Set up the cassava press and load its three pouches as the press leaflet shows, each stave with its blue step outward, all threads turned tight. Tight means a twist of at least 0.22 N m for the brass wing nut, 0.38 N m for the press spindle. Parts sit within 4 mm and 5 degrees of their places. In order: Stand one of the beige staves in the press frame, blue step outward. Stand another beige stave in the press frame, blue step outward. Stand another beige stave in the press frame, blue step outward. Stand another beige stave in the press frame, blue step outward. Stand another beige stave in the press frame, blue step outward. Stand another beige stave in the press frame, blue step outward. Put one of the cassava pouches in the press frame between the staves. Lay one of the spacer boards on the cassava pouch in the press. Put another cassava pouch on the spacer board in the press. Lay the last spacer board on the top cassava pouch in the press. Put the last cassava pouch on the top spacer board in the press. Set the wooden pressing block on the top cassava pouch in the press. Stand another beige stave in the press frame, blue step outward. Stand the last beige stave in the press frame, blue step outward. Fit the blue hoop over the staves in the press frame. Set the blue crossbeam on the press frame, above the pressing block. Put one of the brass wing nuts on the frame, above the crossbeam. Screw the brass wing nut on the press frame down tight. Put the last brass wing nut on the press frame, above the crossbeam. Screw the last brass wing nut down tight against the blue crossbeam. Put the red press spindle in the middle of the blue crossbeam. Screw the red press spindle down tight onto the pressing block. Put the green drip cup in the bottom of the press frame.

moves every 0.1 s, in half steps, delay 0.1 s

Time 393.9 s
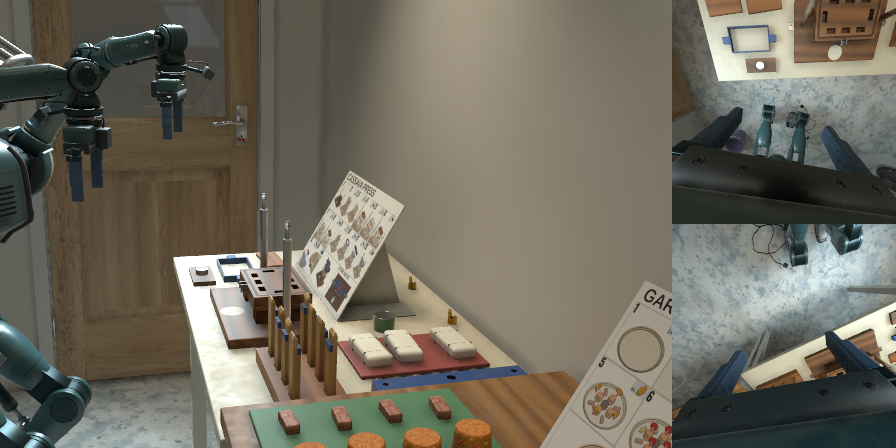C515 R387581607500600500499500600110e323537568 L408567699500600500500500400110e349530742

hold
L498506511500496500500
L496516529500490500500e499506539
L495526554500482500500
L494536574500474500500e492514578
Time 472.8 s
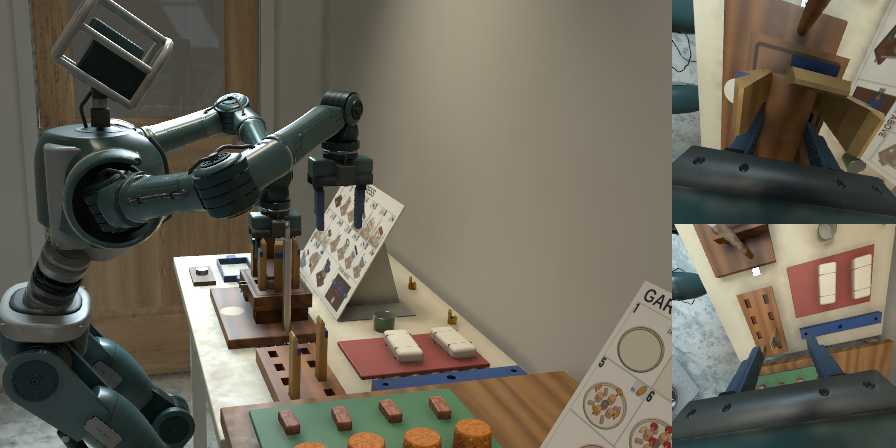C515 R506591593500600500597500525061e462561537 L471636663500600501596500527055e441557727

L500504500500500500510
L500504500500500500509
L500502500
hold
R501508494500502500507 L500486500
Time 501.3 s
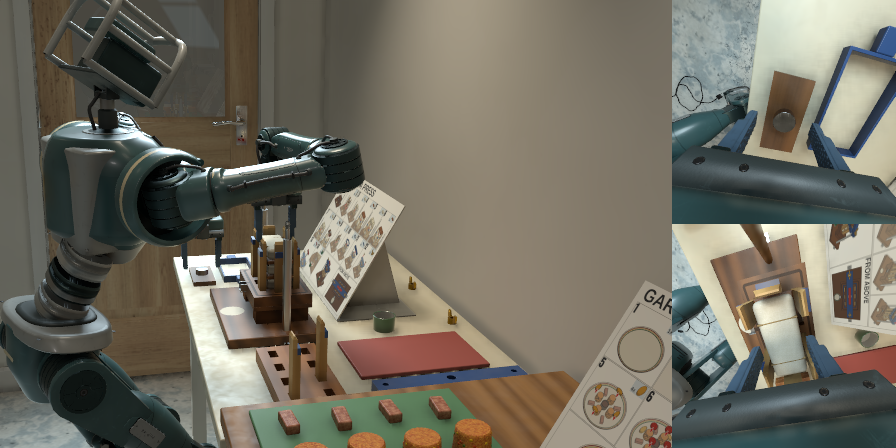C515 R473613660500600500598500520061e504561592 L420659726500600500596500527072e359575761

R524430421500540500500e485478409 L500530500
R528442412500544500481e481492400 L500518500500502500475
R529450406500548500500e476502396 L500510500
R530460401498550501500e471512395 L500504500500500500500
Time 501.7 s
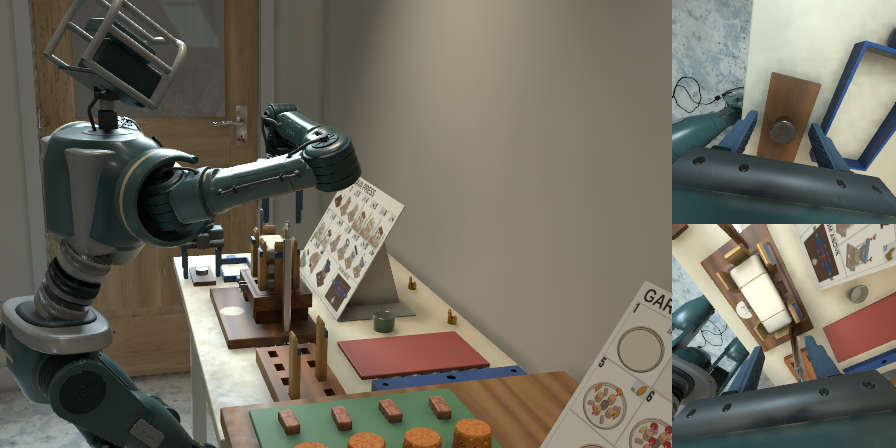C515 R478600642501600501599499490048e501558572 L420663726500600500596500526063e360577761

R532474397498552501500
R534494396498552501500 L500500500
R534510396498552501500
R532526397498550501500
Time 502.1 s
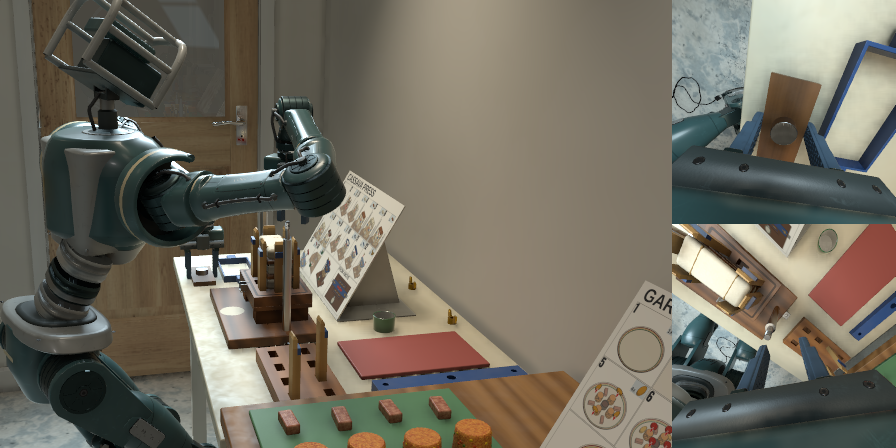C515 R485598621500600501589500454042e492567550 L420663726500600500596500527056e360577761

R532540400500550500500
R530548401499550498500
R529550404497548499500
R531552405498548501500
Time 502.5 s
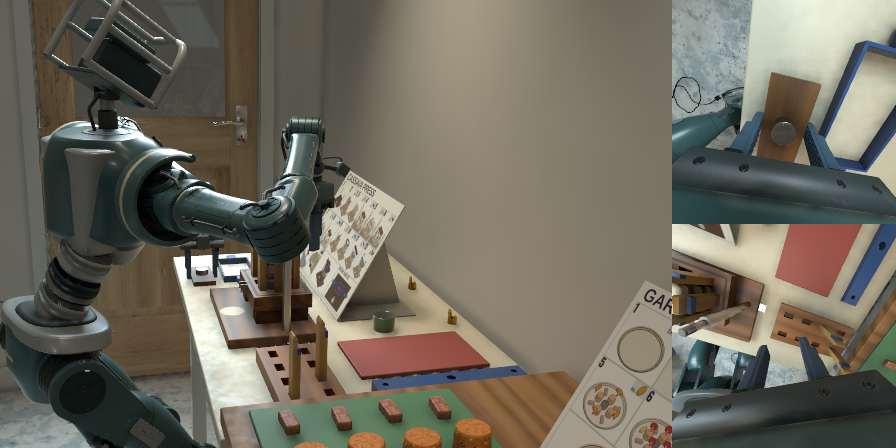C515 R491607600500600500567500426042e477580532 L420663726500600500596500527056e360577761

R532554407500548500500
R530552408500546500500
R528548412500542500500e415508463
R523540427497536499500e428484468
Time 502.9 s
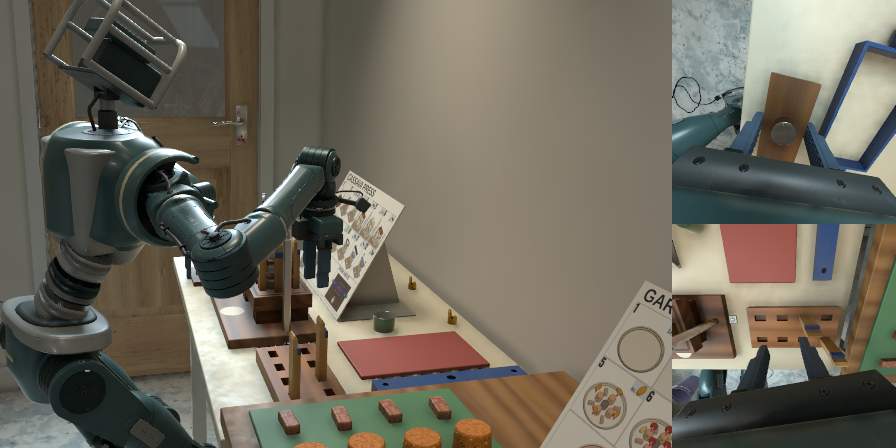C515 R497618581499600501539501408042e459588521 L420663726500600500596500527056e360577761

R517528446497526499500e451476480
R509516470499516498500e473482492
R504506488
hold
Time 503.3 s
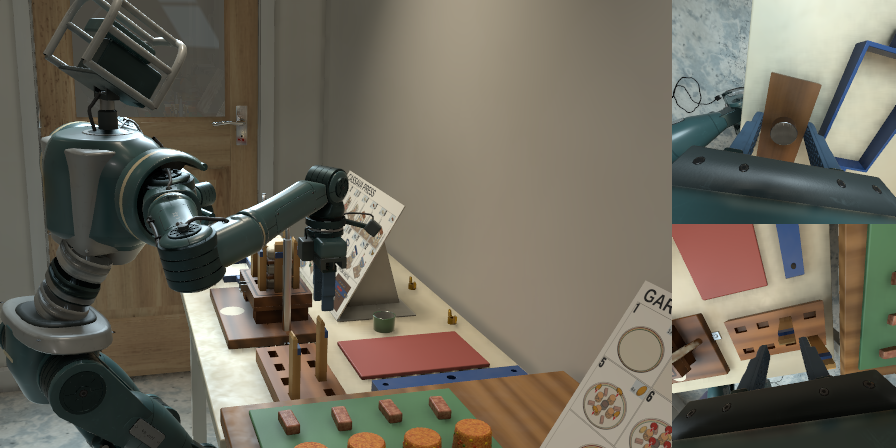C515 R500622573500600500526500403042e451584519 L420663726500600500596500527056e360577761

hold
L503480493
L506460484
L513442462
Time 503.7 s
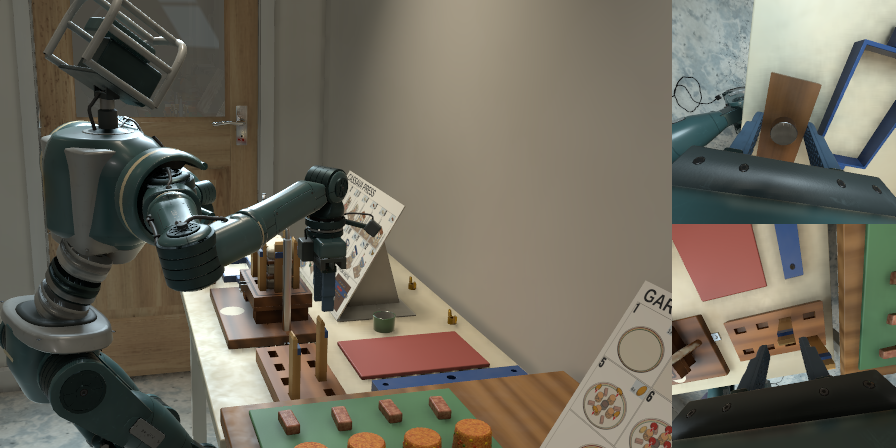C515 R500622573500600500526500404042e451584519 L420659725500600500596500527056e360575761

L520434443e542464494
L527428432
L532426428
L534428429
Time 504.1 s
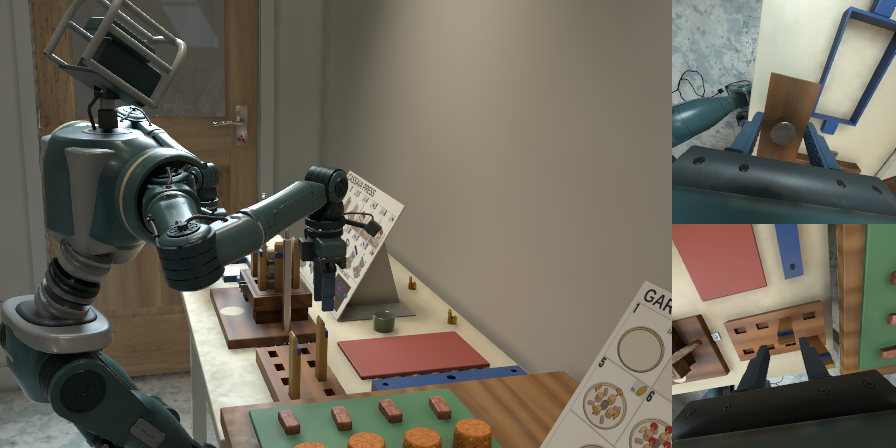C515 R500622573500600500526500404042e451584519 L425645712500600500596500527056e371568759

L536428431
L537428432
L541426435e563450465
L544426437
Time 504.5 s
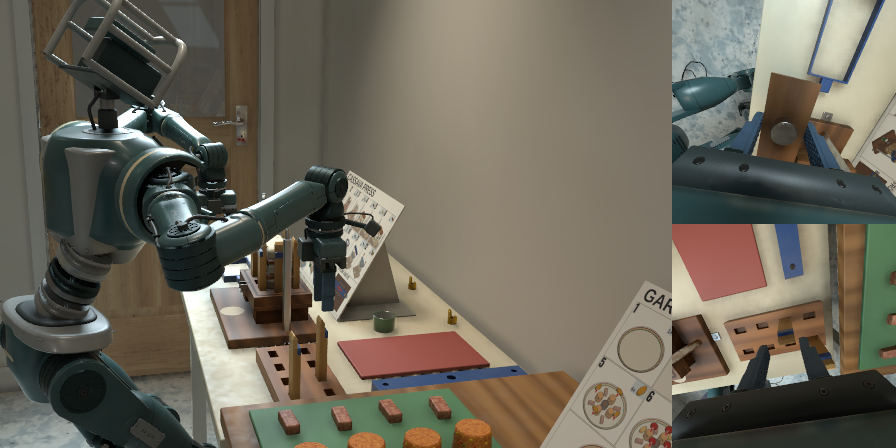C515 R500622573500600500526500404042e451584519 L433630698500600500596500527056e385559753

L547428437
L550432438
L553434438
L561440436499500498500
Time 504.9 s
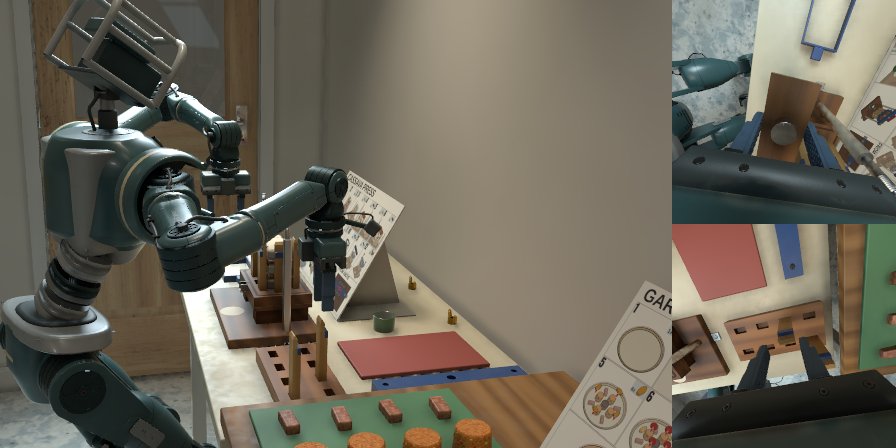C515 R500622573500600500526500404042e451584519 L443615685499600500596500527056e397551744

L567452434
L572468435e566482432
L579482438e563488429
L579500442
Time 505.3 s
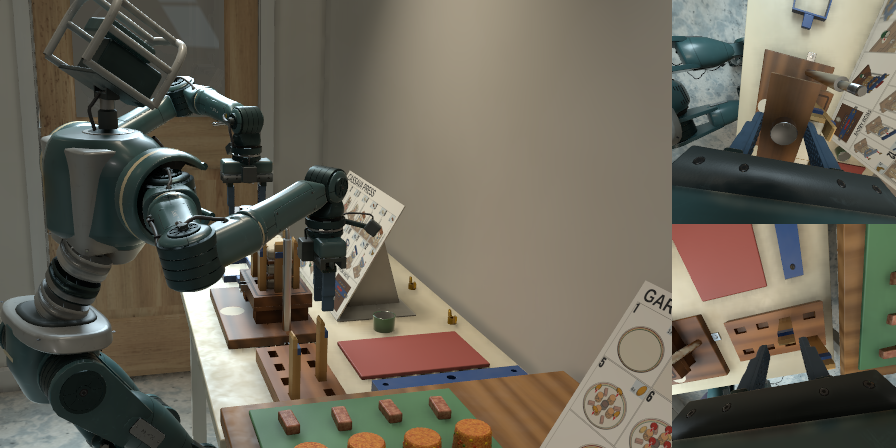C515 R500622573500600500526500404042e451584519 L456608673499600500596501527056e408547734

L573514451
L554516466
R500500500 L537512480
L519506492
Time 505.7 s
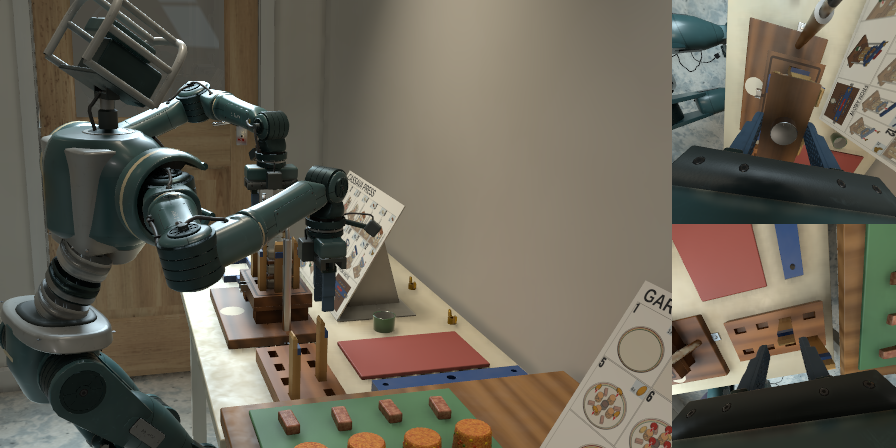C515 R500622573500600500527500404042e451584519 L470610663500600500596500527056e420550719

hold
hold
L500500500
hold
L500508500
